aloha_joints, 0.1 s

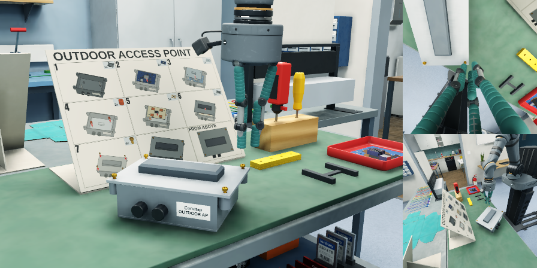R joints -48 31 18 126 -12 40 110, 453 197 130, 4 0 -100, 97 -22 4, 15. Torso joints 800. Camera -75 696 314, 77 -59 -24, -60 -80 1
[-0.836, 0.549, 0.308, 2.191, -0.209, 0.705, 1.923, 0.12, 0.800]

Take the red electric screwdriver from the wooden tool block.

[-0.811, 0.607, 0.232, 2.271, -0.292, 0.582, 1.909, 0.43, 0.800]
